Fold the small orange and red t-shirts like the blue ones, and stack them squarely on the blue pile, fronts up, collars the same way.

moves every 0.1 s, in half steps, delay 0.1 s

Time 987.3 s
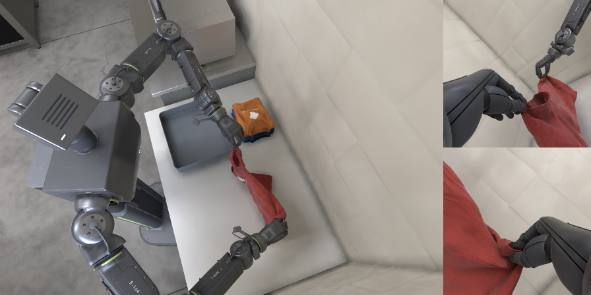C567 R544737275551579534566438543000t511534605i518542605m501541606r490538602l477540592e454687206 L504708341533587462443550565000t514462605i519455606m502461606r490462602l477460591e440669437

hold
R498498500 L498500500
R499498498 L499500498
hold
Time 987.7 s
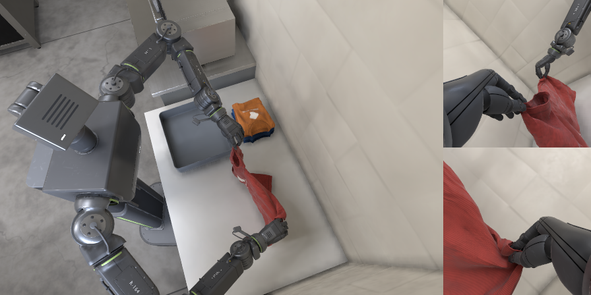C567 R544737275551579534566438543000t511534605i518542605m501541606r490538602l477540592e454687206 L504708341533587462443550565000t514462605i519455606m502461606r490462602l477460591e441669437

hold
hold
hold
hold
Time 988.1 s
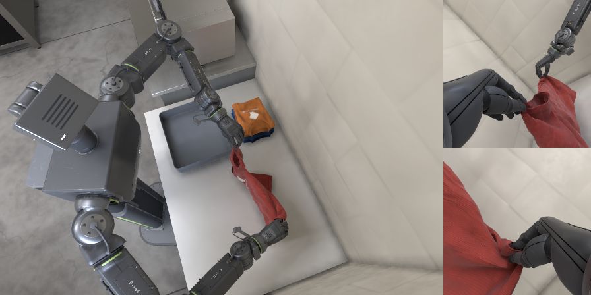C567 R544738275551579534566438543000t511534605i518542605m501541606r490538602l477540592e454687206 L504708341533587462443550565000t514462605i519455606m502461606r490462602l477460591e441669437

hold
hold
Re496512501
Re487530503
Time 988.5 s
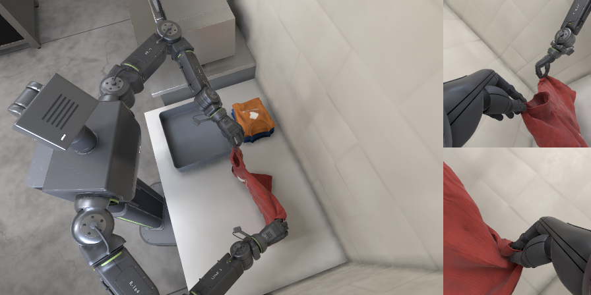C567 R544737275551579534566438543000t511534605i518542605m501541606r490538602l477540592e454687206 L504708341533587462443550565000t514462605i519455606m502461606r490462602l477460591e441669437

Re480542505
Re478546507
Re480542507
Re482538508
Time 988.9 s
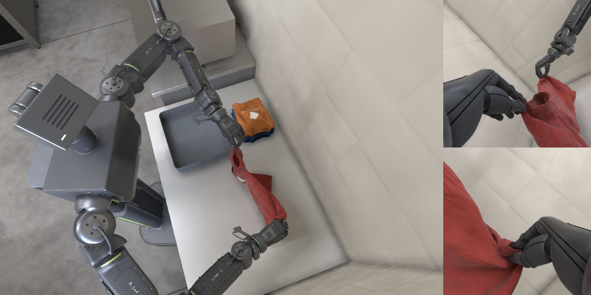C567 R544738275551579534566439543000t511534605i518542605m501541606r490538602l477540592e451693207 L504708341533587462443550565000t514462605i519455606m502461606r490462602l477460591e441669437

Re485534509
hold
R498498500e489526510
Re489526510
